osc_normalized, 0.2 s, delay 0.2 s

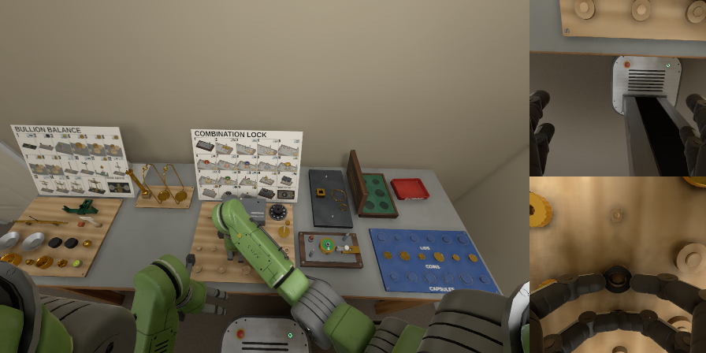R 378 103 15, 0 0 -100, -100 0 0, 20, tips 20 -17 132, 18 18 131, -18 5 129, -18 -5 129. L 188 188 120, 0 0 -100, 0 -100 0, 126, tips 18 74 147, 18 -74 147, -18 -74 147, -18 74 147. Base. Camera 106 3 797, 61 1 -79, 2 -100 0

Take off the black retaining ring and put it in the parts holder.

[-0.003, -0.001, -0.022, 0.000, 0.000, 0.000, 0.92, 0.000, -0.012, 0.012, 0.000, 0.016, 0.019, 0.000, 0.016, 0.017, 0.000, -0.013, 0.017, 0.000, 0.000, 0.000, 0.000, 0.000, 0.000, -1.00, 0.000, 0.000, 0.000, 0.000, 0.000, 0.000, 0.000, 0.000, 0.000, 0.000, 0.000, 0.000, 0.000, 0.000, 0.000]
